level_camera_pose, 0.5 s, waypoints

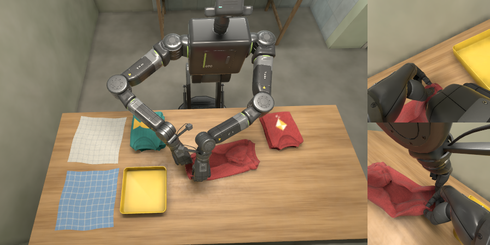R 22 986 261, 29 95 12, 37 0 -93, 0, tips 15 39 123, 16 57 124, 7 45 62, -10 43 56, -22 42 51. L 41 987 170, -21 98 -2, -12 0 99, 0, tips 16 -38 124, 16 -54 125, 7 -45 63, -10 -43 56, -22 -42 51. Base. Camera 1074, -1 91 42, 100 1 0
R506747315529595512537500407000t500500500i500500500m500500500r500500500l500500500 L510747292479598498488500599000t500500500i500500500m500500500r500500500l500500500 B500500500

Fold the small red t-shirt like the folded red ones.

R515737318519598508537500407000t501508497i501493497m500499501 L520738295470595497488500599000t501487496i502512496r499500500l501501501
